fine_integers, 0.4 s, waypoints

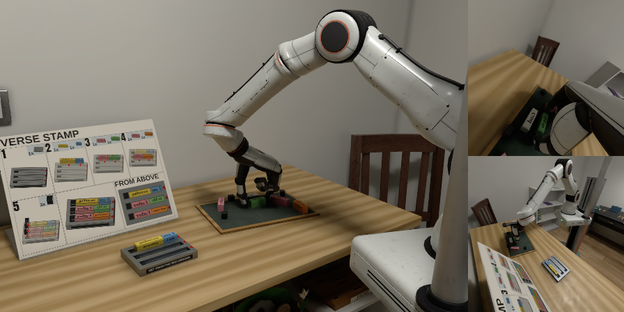R 655 232 37, 11 -3 -99, 23 -97 6, 35, tips 21 27 177, 22 106 178, 9 62 106, -14 58 94, -30 55 85. Camera -533 620 548, 92 -24 -29, -25 -97 2
65534,23225,3685,30681,3695,1590,3545,2118,2701,17653,2182,10590,17819,857,6161,10559,-1369,5762,9377,-3006,5543,8495

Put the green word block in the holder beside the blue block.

65445,23180,3572,30681,3702,1593,2991,2118,3201,17653,2083,10090,17819,848,6170,10580,-1372,5765,9379,-3041,5540,8513
